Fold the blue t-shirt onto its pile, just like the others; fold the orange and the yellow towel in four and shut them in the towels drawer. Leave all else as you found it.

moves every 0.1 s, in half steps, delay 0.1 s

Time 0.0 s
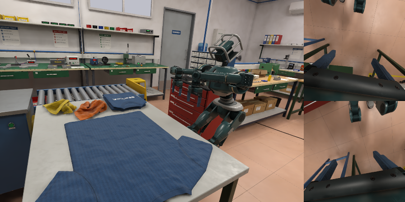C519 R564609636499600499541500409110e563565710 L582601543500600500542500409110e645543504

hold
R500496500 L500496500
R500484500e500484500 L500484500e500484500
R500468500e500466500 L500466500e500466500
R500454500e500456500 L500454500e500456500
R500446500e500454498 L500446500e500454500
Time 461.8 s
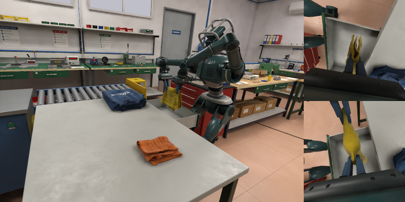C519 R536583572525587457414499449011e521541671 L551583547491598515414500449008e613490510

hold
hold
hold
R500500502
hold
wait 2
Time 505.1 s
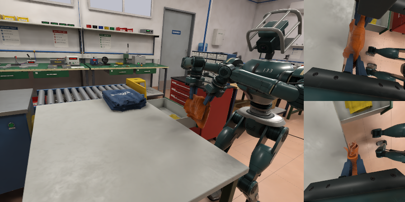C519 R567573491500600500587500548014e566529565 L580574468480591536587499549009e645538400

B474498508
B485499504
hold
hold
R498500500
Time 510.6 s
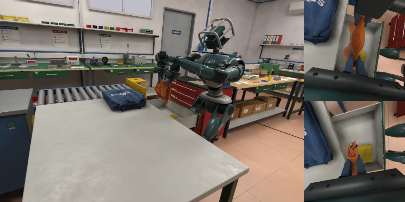C519 R520573589500600500587500550014e520530663 L534574565480591536587499550009e603538500

hold
hold
L500500500500500500500
hold
hold
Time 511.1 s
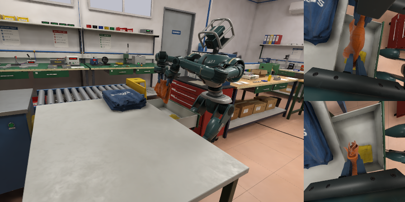C519 R520573589500600500587500550014e519529663 L534574566480591536587499550009e602538500

hold
R493500510 L493502510
R485502521 L485502521
R476508533 L476506533
R472510538502498502500 L472510538
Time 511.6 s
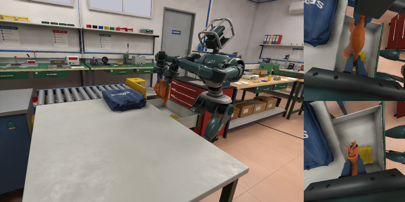C519 R519573591500600500587500550014e519530665 L532574568480591537587499550009e600538502

R470514540 L470514540
R470516538 L470516538
R472518536502498500500 L472518534
R472518532 L474520531498498500500
R474522527502498502500 L476522527
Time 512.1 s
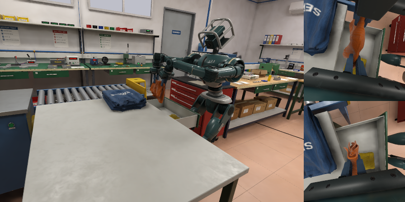C519 R511577601500600501586500550014e521532674 L524578578480591536587499550009e592539511

R477524525 L477522525
R479524521502500502500 L479524519
R481524517 L481526515500498502500
R483528511502498502500 L483528511
R485530509 L485530509
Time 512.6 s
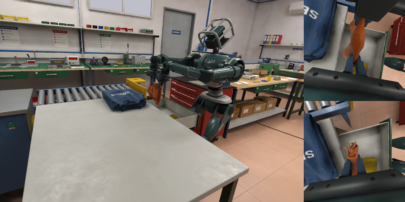C519 R504584607498600503586500550014e522535679 L518585584480591535586500550009e588542518

R488534507 L488536507
R488540507 L488540505
R488544505 L486542503
R486546503 L486544501
R488544499 L488544499
